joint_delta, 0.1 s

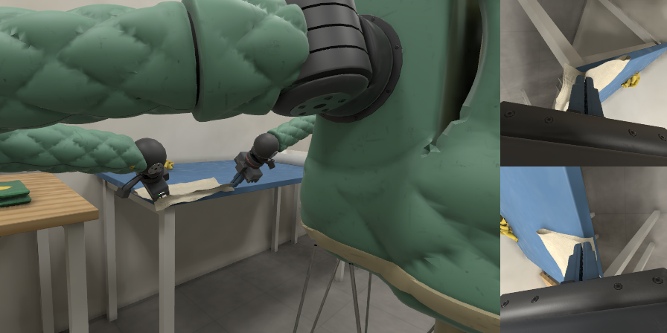R joints 97 46 -119 135 30 -72 15, 651 -127 824, 68 7 -73, -73 1 -68, 2. L joints 70 66 -92 135 -152 48 0, 648 192 823, 66 -38 -65, 74 16 66, 2. Torso joints 582. Base. Camera -148 554 1040, 72 -68 -14, -68 -73 4

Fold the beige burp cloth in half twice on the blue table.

R500500500500499500500498 L499500500500499501501498
